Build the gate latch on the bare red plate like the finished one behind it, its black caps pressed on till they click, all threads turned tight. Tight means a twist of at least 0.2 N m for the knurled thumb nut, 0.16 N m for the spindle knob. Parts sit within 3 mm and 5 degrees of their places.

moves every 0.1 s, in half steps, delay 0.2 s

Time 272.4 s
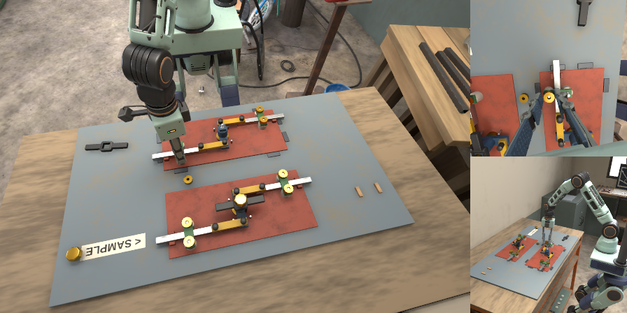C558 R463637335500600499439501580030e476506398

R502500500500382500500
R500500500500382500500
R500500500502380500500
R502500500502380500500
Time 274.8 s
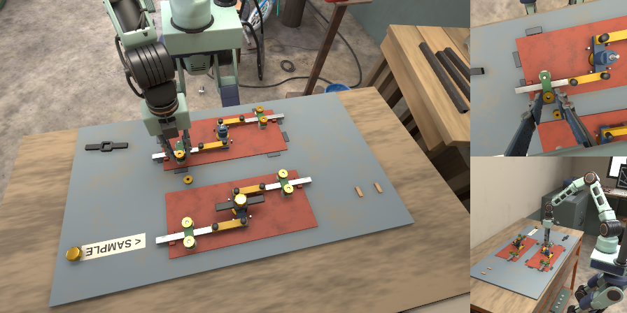C558 R463637336500600499596501528029e435511397

R502500500500598500500
R502500500500612500500
R502500500500618500500
R502500500500620500500
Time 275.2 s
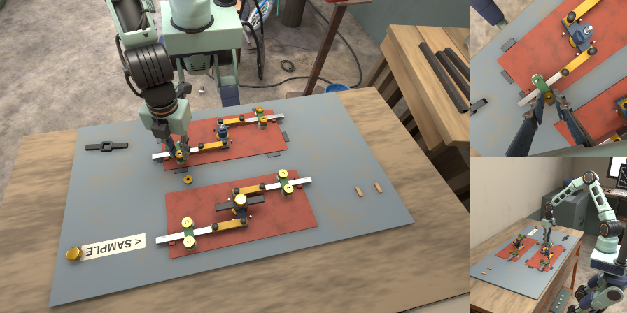C558 R463637335500600499592500462024e442508397

R502500498500622500500
R502500498500622500500
R500500498500622500500
R500500498500620502500
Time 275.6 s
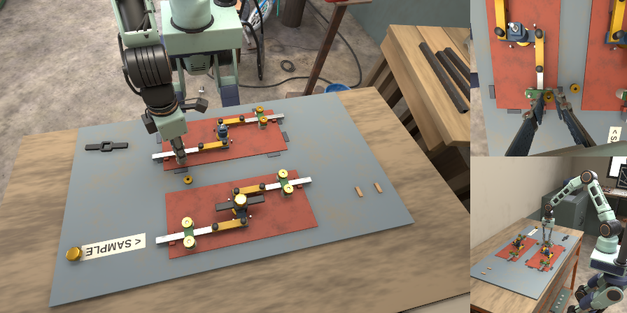C558 R463637335500600499528499404024e450506397

R500500498500620502500
R500500498500620500500
R500500500500620500500
R500500500500622500500
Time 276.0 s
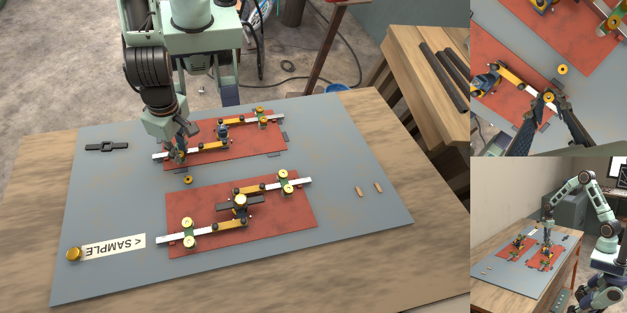C558 R463637335500600499442499418024e459505397

R500500500500620500500
R500500500500620500500
R500500500500620500500
R500500500500622500500
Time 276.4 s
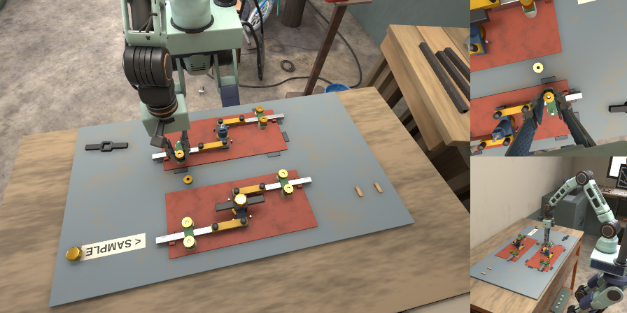C558 R463637335500600499400500506024e467505398

R500500500500620500500
R500500500500618500500
R500500500500620500500
R500500500500620500500
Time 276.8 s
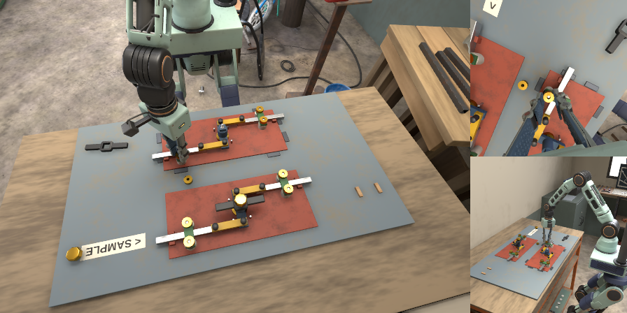C558 R463637335500600499434501575024e475506397

R500500500500620500500
R500500500500622500500
R500500500500620500500
R500498500500618500500
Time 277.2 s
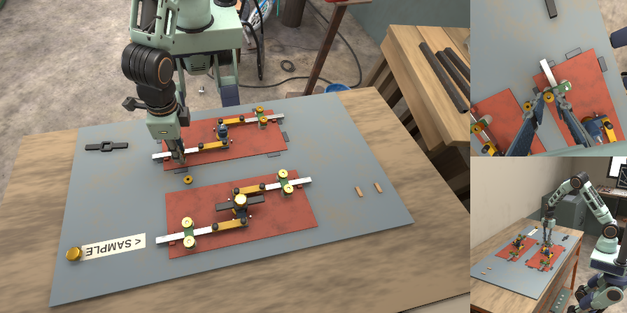C558 R463637335500600499518501598024e484508397

R500498498500620500500
R500498498500620500500
R500498498500618500500
R500498498500620500500
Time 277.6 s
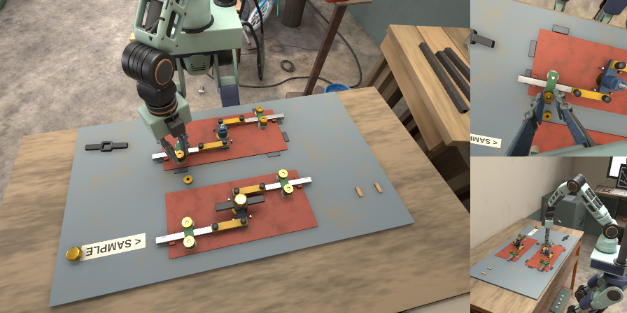C558 R463637336500600499593500538024e493511397

R500498498500620500500
R500498498500612500500e546532497
R501498496500570500500
R501498496500524500500
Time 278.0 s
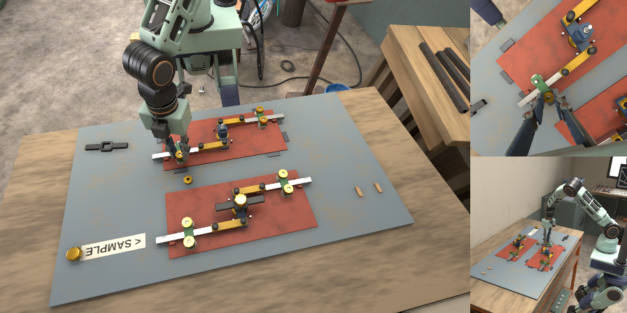C558 R463637336500600499593500463024e502517397

hold
hold
R498498498500480500510
R498498498500454500506
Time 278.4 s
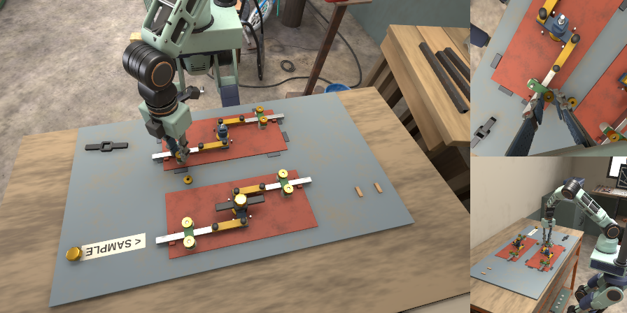C558 R463637336500600500588500452024e504518397

R500500502500422500500
R498500502500396500500
R498500502500384500500
R498500500500380500500
